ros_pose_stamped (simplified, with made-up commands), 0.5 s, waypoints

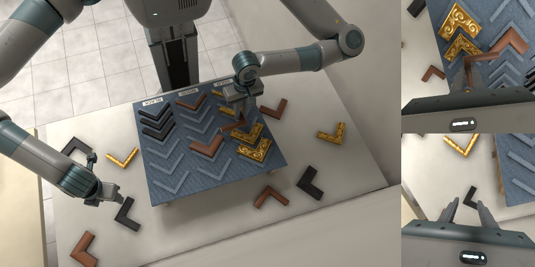R 600 -380 147, 4 0 -100, 40 92 2, 57. L 430 148 159, 15 1 -99, 5 -100 0, 18. Base. Camera 818 -104 1086, -36 9 -93, 28 96 -2
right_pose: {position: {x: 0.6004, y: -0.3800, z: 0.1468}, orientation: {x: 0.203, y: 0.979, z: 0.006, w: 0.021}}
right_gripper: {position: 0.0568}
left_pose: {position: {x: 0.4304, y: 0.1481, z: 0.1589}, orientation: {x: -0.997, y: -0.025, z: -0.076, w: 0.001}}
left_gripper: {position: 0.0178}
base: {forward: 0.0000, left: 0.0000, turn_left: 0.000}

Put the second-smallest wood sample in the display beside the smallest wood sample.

right_pose: {position: {x: 0.6884, y: -0.5263, z: 0.1028}, orientation: {x: 0.364, y: 0.931, z: 0.002, w: 0.003}}
left_pose: {position: {x: 0.3459, y: 0.0455, z: 0.1314}, orientation: {x: -0.951, y: 0.294, z: -0.091, w: 0.029}}
left_gripper: {position: 0.0000}
base: {forward: 0.0001, left: 0.0002, turn_left: 0.000}
